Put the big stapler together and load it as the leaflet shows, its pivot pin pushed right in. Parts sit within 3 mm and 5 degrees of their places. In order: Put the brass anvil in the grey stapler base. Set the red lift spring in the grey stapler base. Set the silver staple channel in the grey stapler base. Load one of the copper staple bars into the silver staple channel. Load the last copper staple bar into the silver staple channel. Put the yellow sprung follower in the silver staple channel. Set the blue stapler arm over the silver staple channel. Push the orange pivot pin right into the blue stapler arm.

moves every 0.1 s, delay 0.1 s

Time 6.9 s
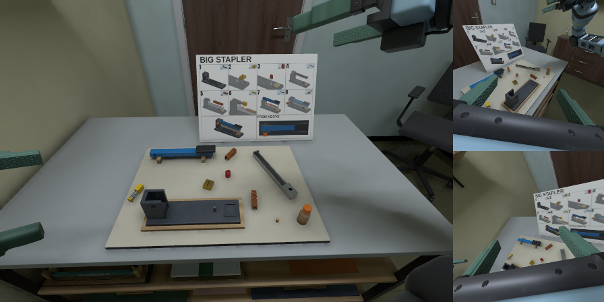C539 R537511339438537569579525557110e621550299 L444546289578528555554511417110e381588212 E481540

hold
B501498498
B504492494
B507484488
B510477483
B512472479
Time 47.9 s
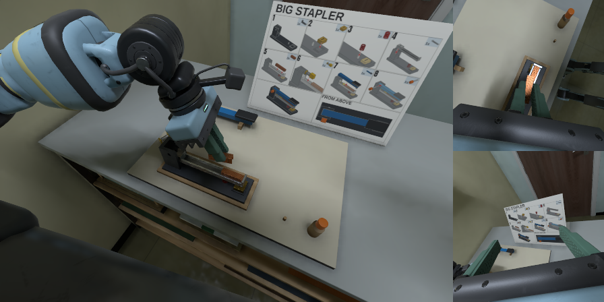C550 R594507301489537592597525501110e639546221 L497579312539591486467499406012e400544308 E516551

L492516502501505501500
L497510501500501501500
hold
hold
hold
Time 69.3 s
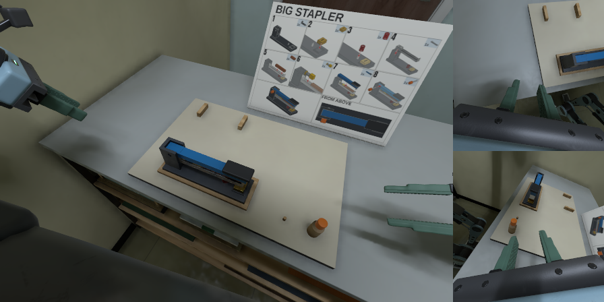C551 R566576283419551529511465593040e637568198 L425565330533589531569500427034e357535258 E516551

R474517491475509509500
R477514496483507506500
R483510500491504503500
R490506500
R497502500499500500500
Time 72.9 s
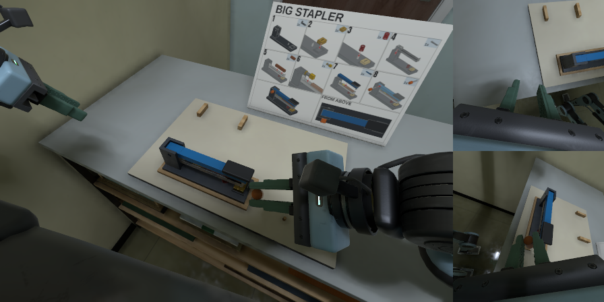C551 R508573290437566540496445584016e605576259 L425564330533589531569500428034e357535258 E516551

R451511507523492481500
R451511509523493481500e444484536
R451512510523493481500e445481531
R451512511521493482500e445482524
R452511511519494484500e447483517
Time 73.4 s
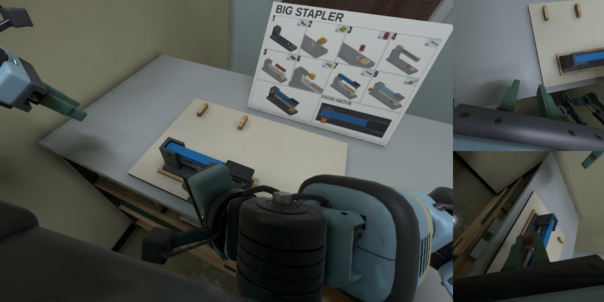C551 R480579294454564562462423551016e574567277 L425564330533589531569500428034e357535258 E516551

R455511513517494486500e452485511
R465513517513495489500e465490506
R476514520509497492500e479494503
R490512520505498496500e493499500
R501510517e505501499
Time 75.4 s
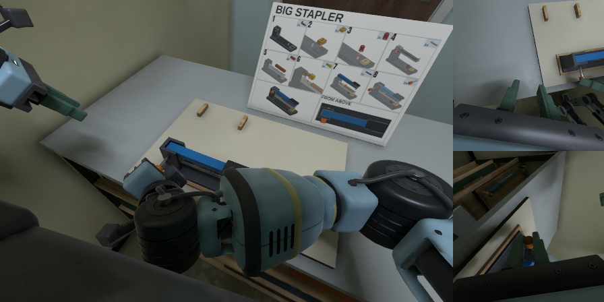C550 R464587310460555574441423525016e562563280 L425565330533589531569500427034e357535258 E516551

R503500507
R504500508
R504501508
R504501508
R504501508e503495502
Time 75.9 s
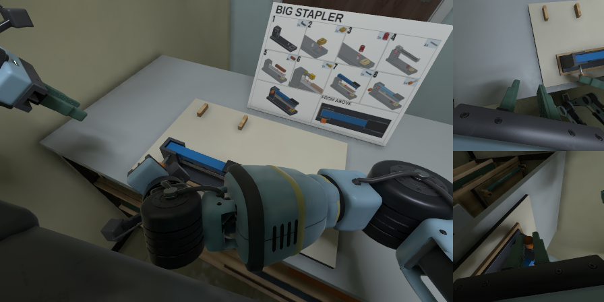C550 R465587312460555573441423525016e563563280 L425565330533589531569500427034e357535258 E516551

R504500508e503495502
R504500509
R504501509
R504501508
R504501508
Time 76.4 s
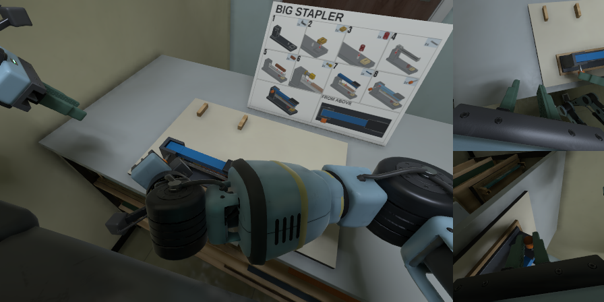C550 R466587314460555573441423525016e564561281 L425564330533589531569500427034e357535258 E516551

R504501508
R504501508
R504501508
R504501508
R504501508
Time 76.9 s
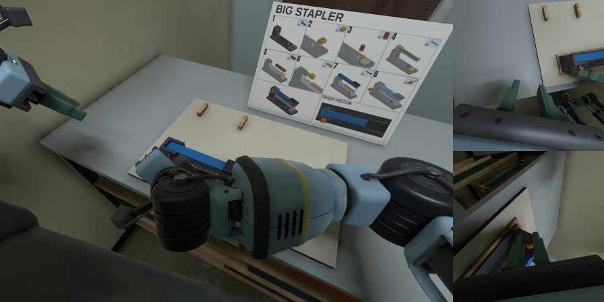C550 R467587316460555573441423525016e565561281 L425564330533589531569500427034e357535258 E516551

R504501508
R504501509
R504501509
R504501508
hold
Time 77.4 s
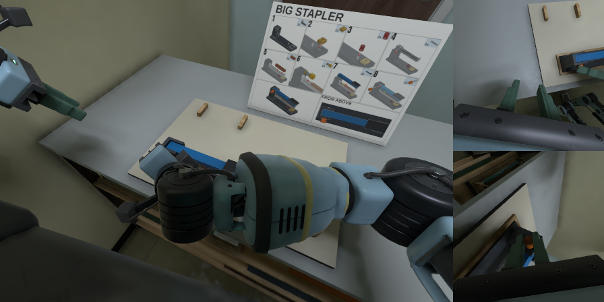C550 R468587318460555573441423525016e566561281 L425564330533589531569500427034e357535258 E516551

hold
R502501503
R501501502500501499524
hold
R500500501500500500500
R500500500
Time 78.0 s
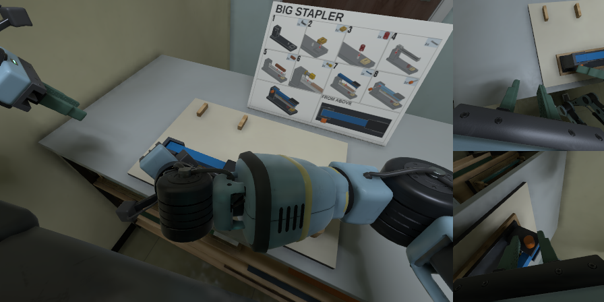C551 R468587318460555573441423526040e566561280 L425564330533589531569500427034e357535258 E516551

R501499499
R505494492e504494501
R509487485
R510477480
R510468480e505485503
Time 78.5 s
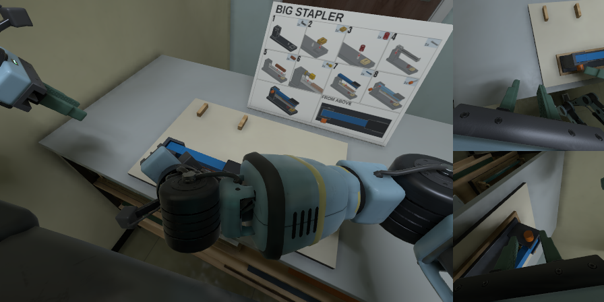C551 R471581313460555573441423526040e569559281 L425564330533589531569500427034e357535258 E516551

R508461486e503476505
R505456493
R502455496
R501458497e494476503
R500464498e496477503
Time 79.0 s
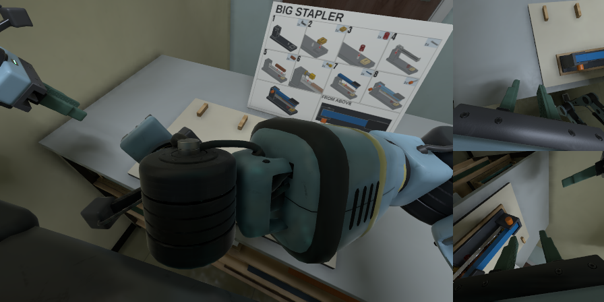C551 R474558308460555573441423526040e568546283 L425565330533589531569499427034e357535258 E516551

R500469499e496481502
R501476499e497486501
R501482499
R500491500
hold
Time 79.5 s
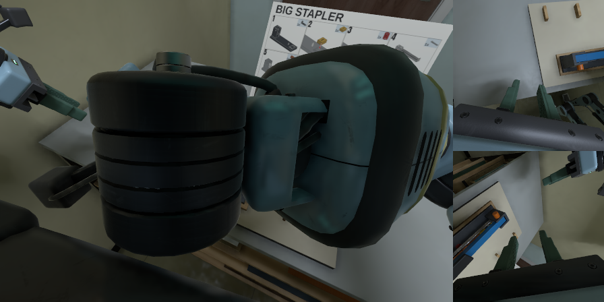C550 R474546307460555573441423526040e567539284 L425564330533589531569500427034e357535258 E516551

hold
hold
hold
hold
hold
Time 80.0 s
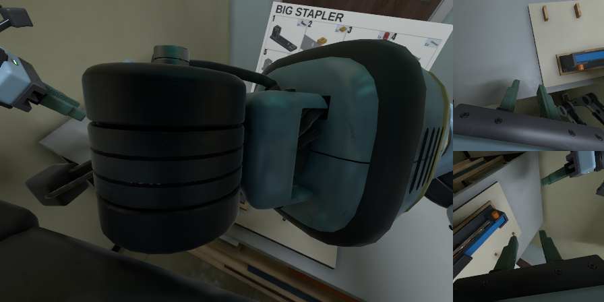C551 R474546307460555573441423526040e567539284 L425564330533589531569500427034e357535258 E516551

hold
hold
hold
hold
hold
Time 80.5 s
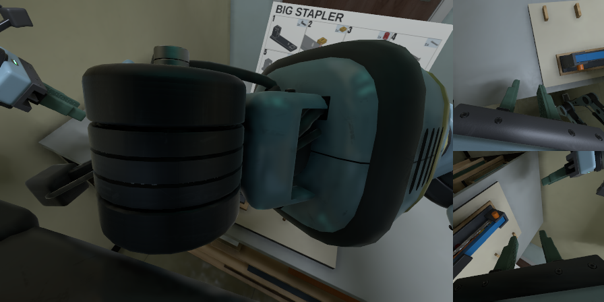C551 R474546307460555573441423526040e567539284 L425564330533589531569500427034e357535258 E516551

done
